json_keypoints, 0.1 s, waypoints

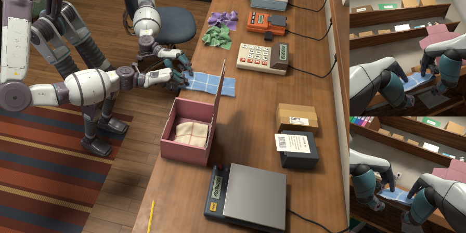R 582 -47 745, 62 38 -68, 69 14 71, 30, tips 21 23 153, 22 92 155, 9 54 93. L 570 31 743, 72 -29 -63, -68 -13 -72, 29, tips 21 -24 153, 22 -92 155, 9 -54 93. Base. Camera 1004 -1024 1743, -28 60 -75, 91 42 0
{"right": {"points": [506.6, -93.2, 827.0, 564.4, -50.6, 727.8, 598.6, -43.7, 763.1], "thumb": [21.1, 23.3, 153.3], "index": [21.8, 92.4, 154.7], "middle": [8.8, 54.3, 93.0]}, "left": {"points": [483.0, 65.7, 818.5, 552.9, 28.1, 725.2, 586.2, 34.3, 760.5], "thumb": [20.9, -23.6, 153.1], "index": [21.6, -91.9, 155.0], "middle": [8.6, -54.0, 92.6]}, "base": [0.0, 0.0, 0.000]}

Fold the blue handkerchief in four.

{"right": {"points": [506.6, -93.3, 826.6, 564.4, -50.7, 727.2, 598.7, -43.7, 762.7], "thumb": [21.2, 23.1, 153.3], "index": [21.7, 92.6, 154.8], "middle": [8.8, 54.3, 92.7]}, "left": {"points": [483.3, 66.2, 817.1, 553.0, 28.1, 724.0, 586.1, 34.2, 758.8], "thumb": [21.1, -24.1, 153.1], "index": [21.5, -92.0, 155.0], "middle": [8.6, -54.0, 92.3]}, "base": [0.0, 0.4, 0.000]}
